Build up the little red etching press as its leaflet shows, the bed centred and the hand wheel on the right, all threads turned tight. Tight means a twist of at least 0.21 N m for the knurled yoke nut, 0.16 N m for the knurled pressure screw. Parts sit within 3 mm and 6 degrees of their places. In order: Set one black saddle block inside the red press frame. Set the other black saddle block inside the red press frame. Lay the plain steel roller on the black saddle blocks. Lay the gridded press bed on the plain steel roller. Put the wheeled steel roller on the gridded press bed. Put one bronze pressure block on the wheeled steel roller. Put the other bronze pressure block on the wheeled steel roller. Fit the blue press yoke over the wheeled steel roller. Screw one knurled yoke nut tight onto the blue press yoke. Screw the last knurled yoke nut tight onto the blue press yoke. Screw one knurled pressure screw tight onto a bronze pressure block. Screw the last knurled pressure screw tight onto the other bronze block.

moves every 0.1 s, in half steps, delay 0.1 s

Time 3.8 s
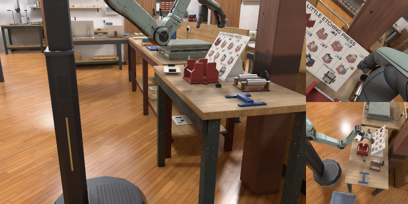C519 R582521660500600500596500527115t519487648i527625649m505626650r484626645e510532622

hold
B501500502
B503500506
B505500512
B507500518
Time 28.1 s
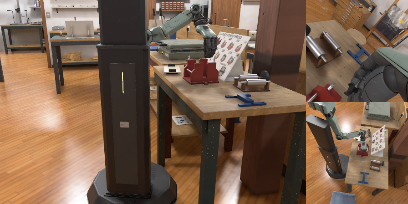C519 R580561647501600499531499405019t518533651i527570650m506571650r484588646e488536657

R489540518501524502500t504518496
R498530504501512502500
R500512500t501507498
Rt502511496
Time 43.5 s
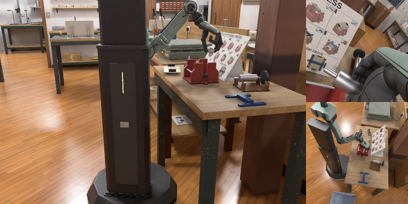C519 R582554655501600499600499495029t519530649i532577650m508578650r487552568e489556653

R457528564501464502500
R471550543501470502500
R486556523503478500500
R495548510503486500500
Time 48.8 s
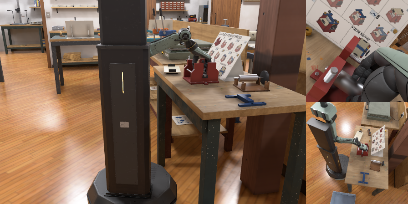C519 R575591665500600502598500521033t520527649i530580650m508579650r487552568e464558653

R499458498t500500499i500501500m500501500
R500430500t500497500i499505500m500505500r500500501
R498406501t500494500i500508500m500508500r500498505
R494394505498492501500t500493500i501510500m500510500r500497508
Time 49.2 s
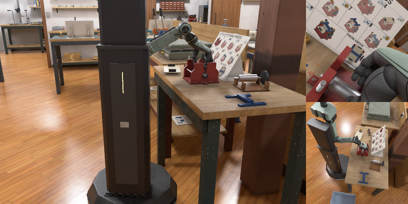C519 R575576665500600502598499521041t520525649i530585650m508584650r487551570e470558653

R485394513498482501500t500492500i501510500m500510500r500497508
R461412531500472503500t500491500i501510500m500511500r500499506
R434440552500462503500t500490500i500511500m500511500
R419476568500456503500t500489500i500511500m500511500r500500502
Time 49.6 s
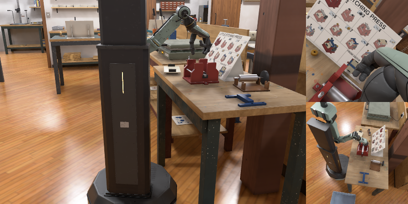C519 R567557672500600501592500540065t520514649i531598650m508598650r487549578e477558653

R413502576500452503500t500489500i500511500m500511500
R416516584501450502500t500489500i500510499m500511500r500500501
R426520588501448502500t500489500i500510499m500511500
R437522595501448502500t500489500i500511500m500510500
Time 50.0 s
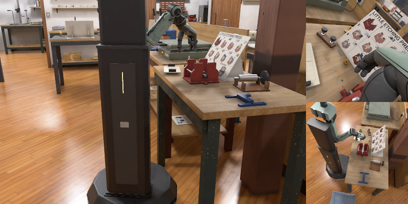C519 R549559689500600500571500570094t520500649i531612650m509613650r487548580e468558652

R446524603501448502500t500489500i500507501m500510500
R456524608503446503500t500491499i500506500m500510500
R463528609503448503500i500505499
R470544603501452502500i500505499
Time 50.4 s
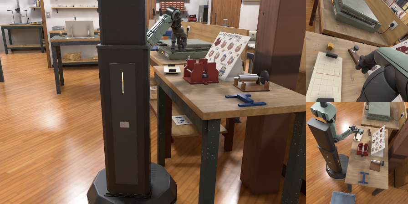C519 R540564712500600499539501592115t519487648i531622650m509625650r487549580e471558653

R475562593503454500500
R483580568504460502500
R487588543504468502500
R493576522503478500500
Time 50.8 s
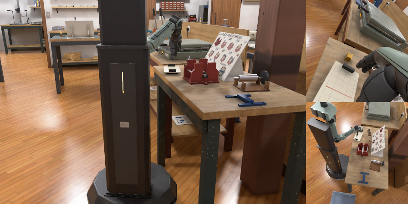C519 R536580728499600499510501599115t520487647i531625649m509626650r487549580e473558655

R498556507503486500500
R498530501
R497510500
R499502498
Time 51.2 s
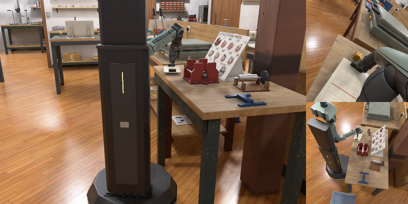C519 R536588729499600500504500600115t520487647i531625649m509626650r487549580e472558654

hold
hold
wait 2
R501502502
hold
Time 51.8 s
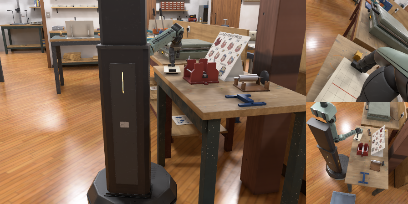C519 R536588729499600500504500600115t520487647i531625649m509626650r487549580e471558654

hold
hold
R497510497500498500500
R495522497
R496528498
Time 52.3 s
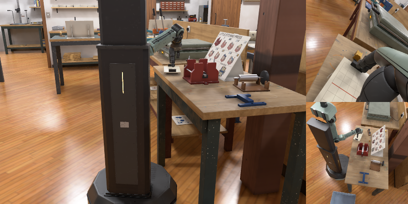C519 R535590728499600500503500600115t520487647i531625649m509626650r487549580e471558653

R498526501
R500516500
hold
hold
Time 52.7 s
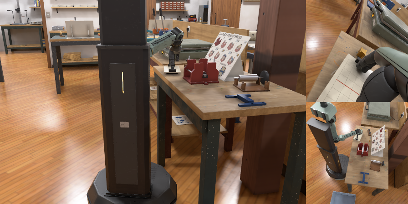C519 R535594728499600500503500600115t520487647i531625649m509626650r487549580e470558653

Rt500496499i497510496m500510498
Rt501488495i498508496m499515496
Ri499507497m498515496
Rt501483492i501506497m495515495
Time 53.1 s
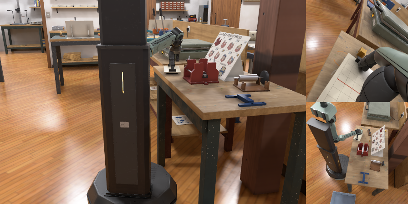C519 R535594728499600500503500600115t520485647i529631647m508631649r487549580e469558653

Rt503480491i501506497m494515495
Rt504480491i500506497m493515495
Rt506480491
Rt507479490i501506497m498515495
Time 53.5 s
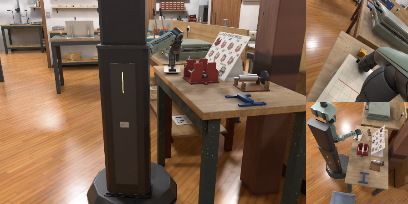C519 R535594728500600500503500600115t521485647i528633646m503631649r487549580e469558653

Rt507478489m502515495
hold
hold
hold
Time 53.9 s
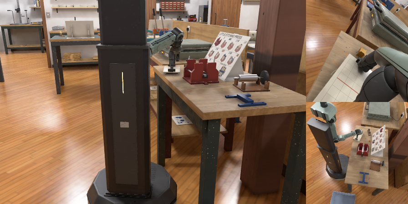C519 R535594728500600500503500600115t525485647i530632646m506630649r487549580e469558653

hold
R497502500
hold
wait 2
R499484498
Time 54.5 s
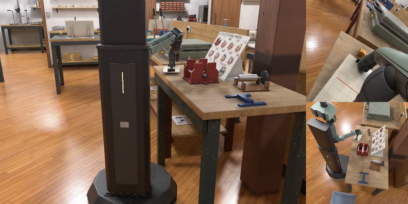C519 R535594728500600501503499600115t526485647i530632646m506630649r487549580e469558653

R499468498
R501458502
R501460502
R500472500
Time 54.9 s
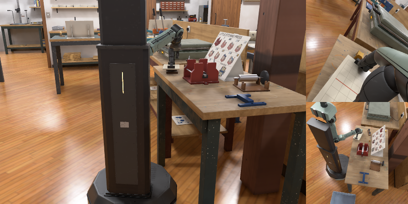C519 R535587728500600500503500600115t526484646i530631647m506631649r487549580e471558654

Rt492488495i499506497m501515496
Rt488489495i498506497
Rt488490495i497506497
Rt493486492i499506497m500515495
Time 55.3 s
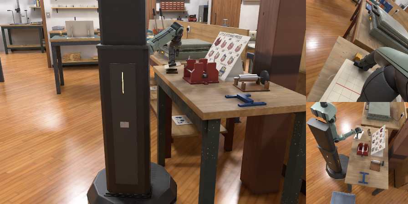C519 R535586728499600500503500600115t514484646i528634646m507634649r487549580e471558654

Rt503484493i501506497
R503498500t505481491i502506497m499515495
hold
hold
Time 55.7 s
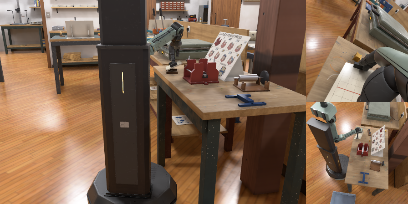C519 R535586728499600500503500600115t514483645i529638644m507632650r487549580e472558654

hold
R500482500500504500500
R500462500500508503500
R502444496501512504500
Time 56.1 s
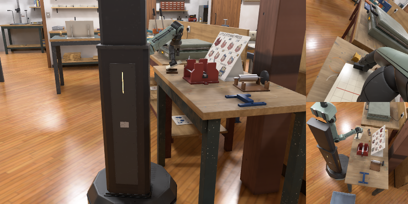C519 R535582728498600500506500600115t514482645i529639643m507631650r487549580e473558655

R506430489502518506500
R517424474504524507500
R527426458502528509500
R537438442504532510500
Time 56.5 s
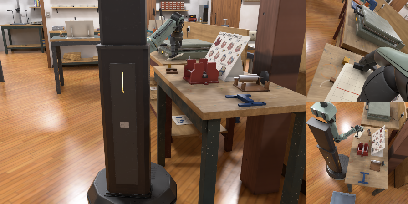C519 R538566723494600503523498597115t514482645i529639643m507631650r487549580e477558657

R543450433505534512500
R546460428506536510500
R546462425505536509500
R546462422505538509500
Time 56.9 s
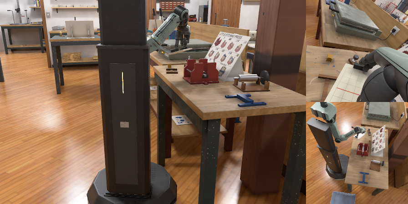C519 R548557708488599511549496587115t514482645i529639643m507631650r487549580e481557656

R548462424508540509500
R545464424508538509500
R545464424508538506500
R546462425508538506500
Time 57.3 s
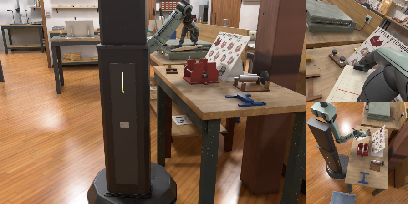C519 R558548691487596523572494569115t514482645i529639643m506631650r487549580e486557653

R545462424510538505500
R545466424510538505500t506504503i501506497m500505499
R545470427510536505500t504508505m499503500
R529482454505522503500i501506497
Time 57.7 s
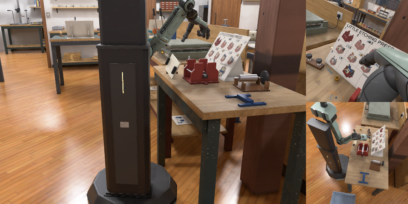C519 R567540675491594534589492545115t520472641i530642641m506650644r487549580e492555648

Ri500506496
Ri500506496
R498500501500500500500
hold
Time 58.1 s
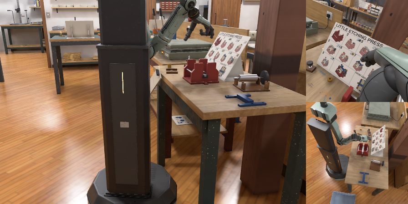C519 R568540674492593535590492542115t520474642i530649637m505651644r487549580e493555648

hold
hold
hold
hold
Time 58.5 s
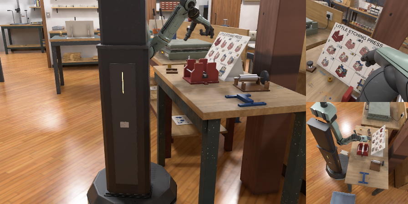C519 R569540673491593535590492542115t520474642i530650637m505651644r487549580e493555648

hold
hold
hold
R501504523499500498500t499513505i501480511m503475505
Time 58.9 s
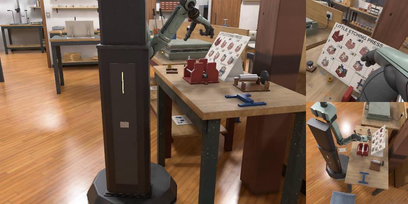C519 R569540673491593535590492542115t520474642i530650637m505651644r487549580e493555648

R502508548496500498500
R498512574494500500500i501482509
R494516593493500498500i500491504m500495501
R486516600493500498500
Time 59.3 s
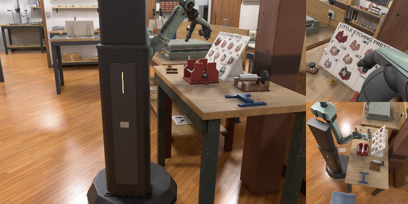C519 R568543688492595531590494542115t519487647i531627648m508626649r487549580e491556653

R481516596495500497500
R475516593495498497500
R468514591495498497500
R464514592495500497500
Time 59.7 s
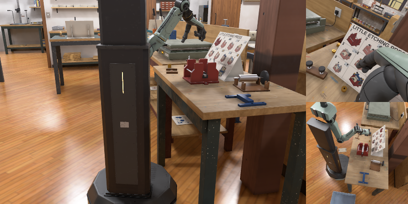C519 R563546709493596526590495543115t519487647i531626649m508626650r487549580e487556658

R458516589495500497500
R453516586495500497500
R448516583496498498500
R441516581494498500500
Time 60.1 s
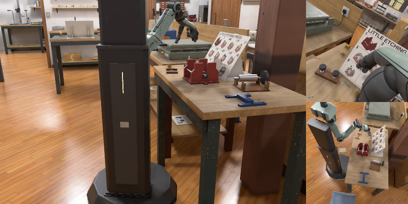C519 R554550728495598521590495544115t519487647i531626649m508626650r487549580e482557662

R436516579494500500500
R431516576493500498500
R427518574493498498500
R420520570494498500500
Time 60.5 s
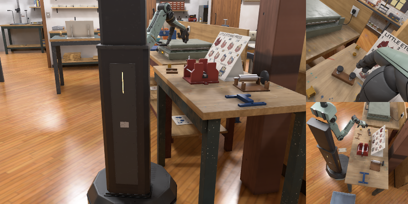C519 R539554745496599515590497544115t519487647i531626649m508626650r487549580e479557667

R415520566494498500500
R408520562493498498500
R404522557493498498500
R397526552492498499500
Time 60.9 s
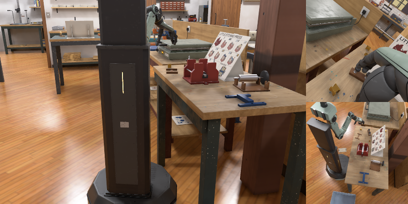C519 R519558758498600509589497545115t519487647i531626649m508626650r487549580e475556671

R392528546492500499500
R388528539492500499500
R386532530492498499500
R385536520493498501500
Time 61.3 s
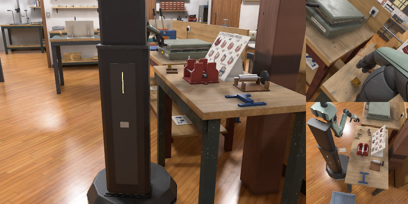C519 R494565767500600502589499545115t519487647i531626649m508626650r487549580e469555676

R386540512496498501500
R388544505
R390548498
R392554488
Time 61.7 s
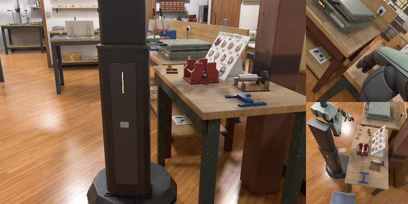C519 R469575768501600500589499545115t519487647i531626649m508626650r487549580e463555676

R398560480
R404568475
R411576468
R422584465
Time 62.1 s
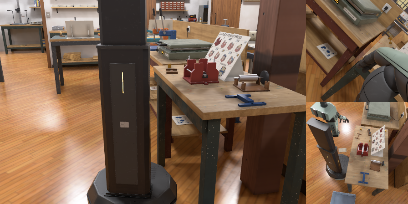C519 R448589763501600500589499545115t519487647i531626649m508626650r487549580e460556672

R432592464
R443602465
R458610467
R474612473
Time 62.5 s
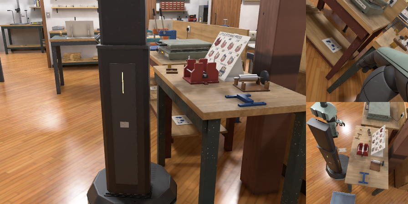C519 R435611756501600500589499546115t519487647i531626649m508626650r487549580e459556668

R484612479
R491602487
R496578493
R500548497
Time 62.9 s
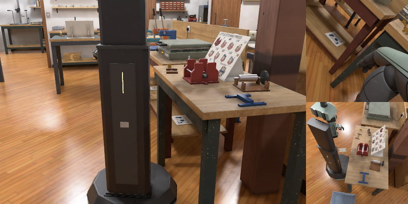C519 R432633752501600500589499546115t519487647i531626649m508626650r487549580e457556668

R502522499
hold
hold
hold
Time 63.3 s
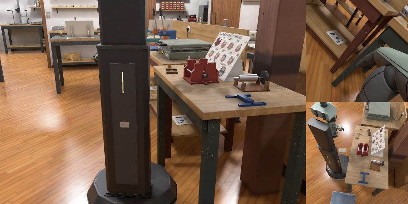C519 R432636752500600500589500546115t519487647i531626649m508626650r487549580e457556668

R500502500
R500508500e500508500
R500514500e500516500
R500520500e500522500
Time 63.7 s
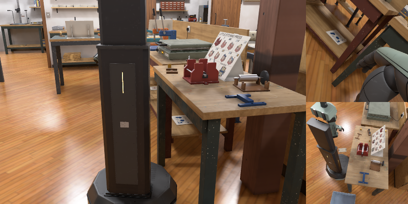C519 R432638752500600500589500546115t519487647i531626649m508626650r487549580e457558668

R500526500e500528500
R500532500e500534500
R500538500e500538500
R500544500e498540501
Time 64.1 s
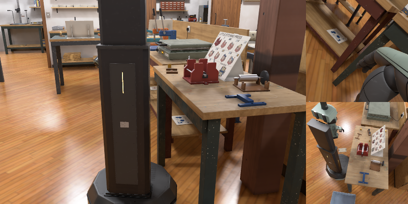C519 R432645752500600500589500546115t519487647i531626649m508626650r487549580e457565668

R500550500e497540503
R500546500e498540501
R500542500e498540501
R500538500e500540500
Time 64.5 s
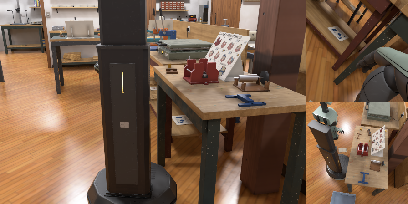C519 R432655752500600500589500546115t519487647i531626649m508626650r487549580e457574669

R500538500e500540500
R500540500e500540500
R500540500e498540501
R500538500e500540500
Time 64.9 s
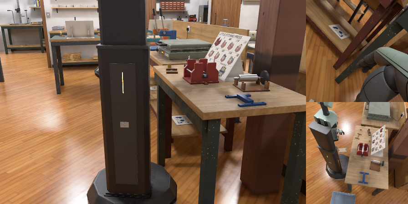C519 R432664752500600500589500546115t519487647i531626649m508626650r487549580e457582669

R500540500e500540500
R500540500e500540500
R500536500e500540500
R500540500e500540500
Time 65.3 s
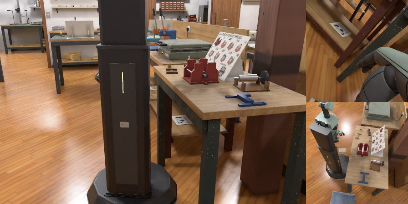C519 R432673752500600500589500546115t519487647i531626649m508626650r487549580e457591669

R500542500e500540500
R500538500e500540500
R500536500e500540500
R500538500e500540500
